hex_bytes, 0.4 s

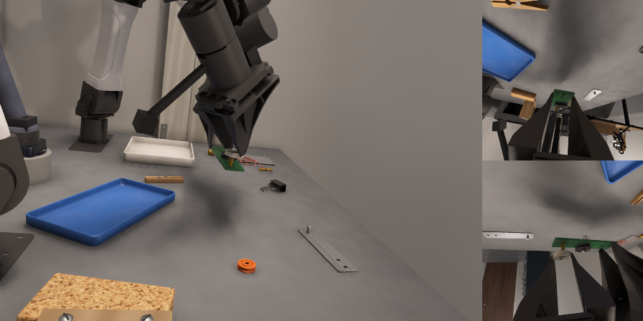R 6 116 537, 46 77 45, -69 -1 73, 27. L -18 133 633, 13 78 -61, 97 3 25, 29. Camera 993, 4 24 97, 99 -14 0

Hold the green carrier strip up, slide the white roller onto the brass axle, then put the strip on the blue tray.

8108208137DD814836B48800800800800800800AD4
